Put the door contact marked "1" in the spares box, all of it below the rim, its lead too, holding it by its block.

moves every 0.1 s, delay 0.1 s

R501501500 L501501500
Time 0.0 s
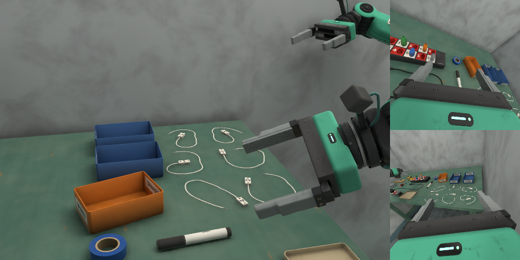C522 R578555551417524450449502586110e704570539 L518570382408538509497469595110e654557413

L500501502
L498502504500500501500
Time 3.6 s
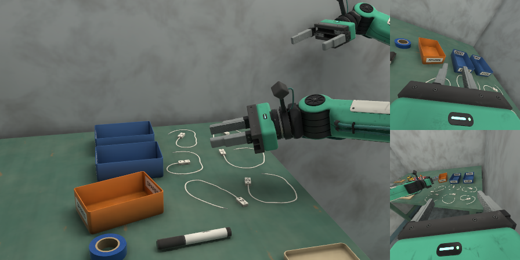C522 R578555552417524450449502586110e704570539 L507588461403525506501479598036e640562408

L494519533495496483500
L492518531495495484500
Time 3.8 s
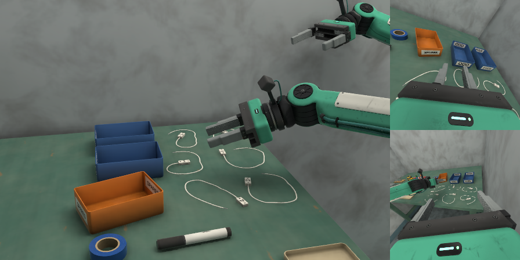C522 R578555551417524450449502586110e704570539 L506592469407538502495483598036e633565412

L490519529495494485500
L488520526495494485500
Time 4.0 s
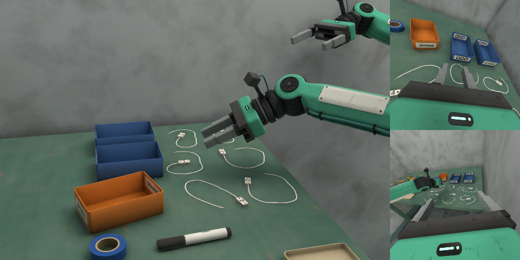C522 R578555551417524450449502586110e704570539 L504596476413548496489488599036e626568418

L486521523495494486500
L484520519495495489500
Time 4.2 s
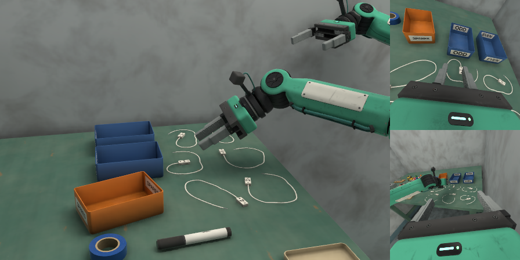C522 R578555552417524450449502586110e704570539 L501601482419558490483494598036e620570428

L484518515497497492500e473502525
L487514509499498496500e479500514
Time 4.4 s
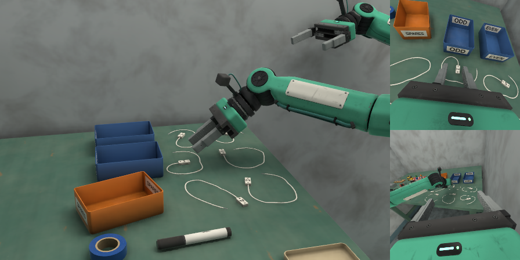C522 R578555552417524450449502586110e704570539 L497606486424563485479499598036e614571436

L491509505
L495505502500500499500
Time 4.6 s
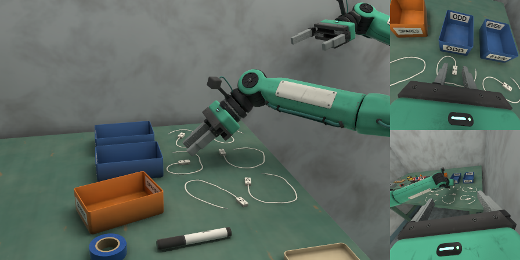C522 R578555552417524450449502586110e704570539 L495608487426565484478500598036e609571439

L498502501
hold
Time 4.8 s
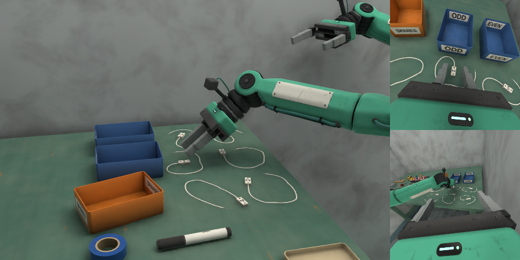C522 R578555551417524450449502586110e704570539 L493609488426565483478500598036e608571440

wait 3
L501501499
hold
L501501499
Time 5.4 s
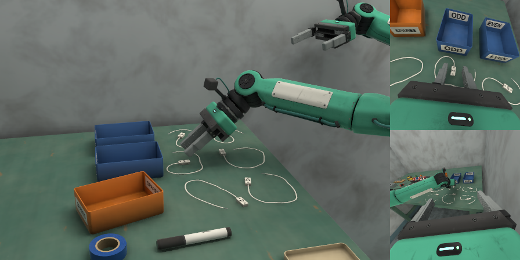C522 R578555552417524450449502586110e704570539 L493609488426565484478500598036e608571441

L501501499
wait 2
L500501499
L499503499
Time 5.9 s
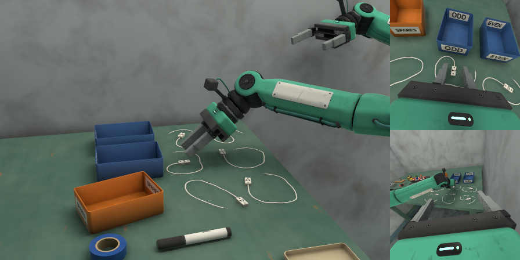C522 R578555551417524450449502586110e704570539 L493609488426565484478500598036e608571440

L498505499
L498505499500501500500
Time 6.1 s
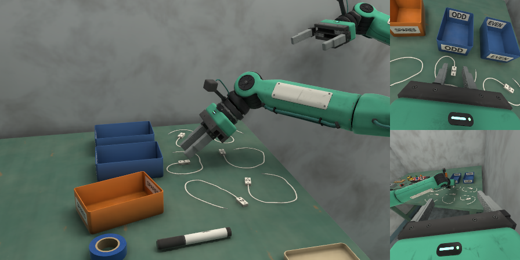C522 R578555551417524450449502586110e704570539 L493610488426565484478500598036e607571440

L498505499
L499506499
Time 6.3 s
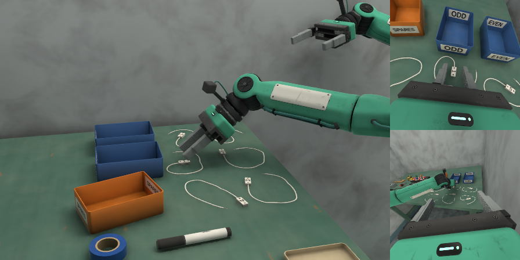C522 R578555552417524450449502586110e704570539 L492611488426565484479500598036e607571440

L499506500
L499506500500501501500
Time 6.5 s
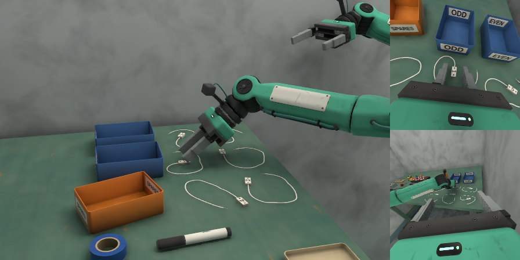C522 R578555551417524450449502586110e704570539 L492612488426565484479500598036e607571440

L499506499
L500506499
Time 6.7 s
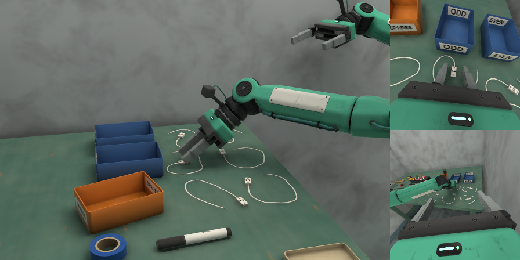C522 R578555552417524450449502586110e704570539 L492614488425565485480500598036e606571440

L500505499
L500505500
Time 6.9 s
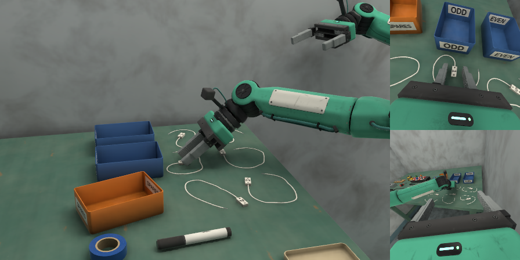C522 R578555551417524450449502586110e704570539 L491615488425565485480500598036e606571440

L500506500
L501506500
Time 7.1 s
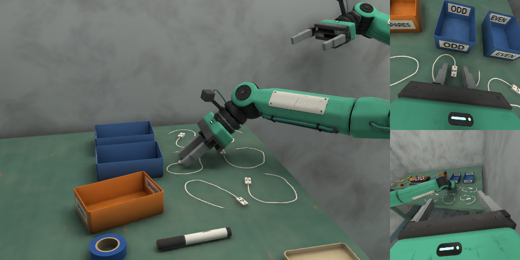C522 R578555551417524450449502586110e704570539 L491616488425565485480500598036e606571440

L501501499
hold
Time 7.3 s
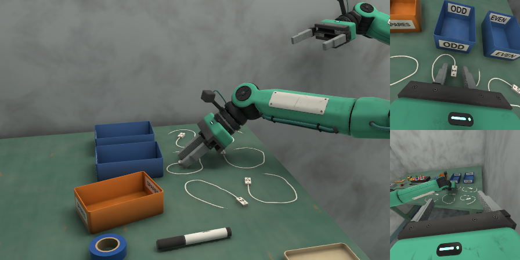C522 R578555551417524450449502586110e704570539 L491616488425564485480500598036e606571440

hold
hold
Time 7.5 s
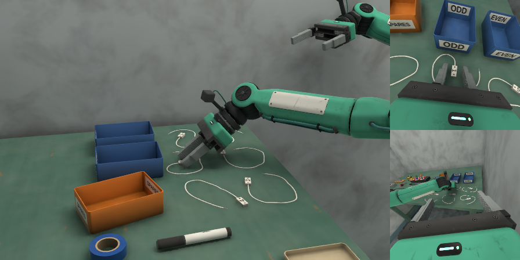C522 R578555552417524450449502586110e704570539 L491616488425565485480500598036e606571440

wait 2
L500501499500500500463
hold
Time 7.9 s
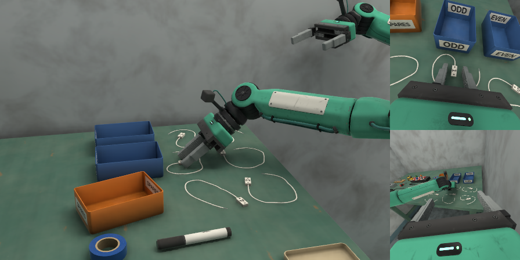C522 R578555552417524450449502586110e704570539 L491616488425565485480500598036e606571440

hold
L500501500
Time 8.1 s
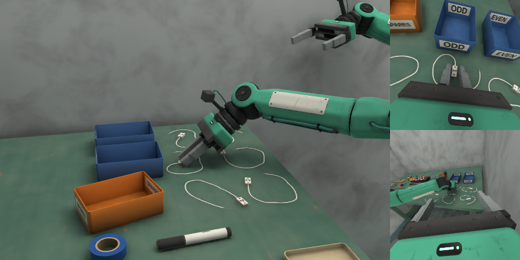C522 R578555551417524450449502586110e704570539 L491616488425565484480500598012e606571440

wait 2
L501498500
L500494499
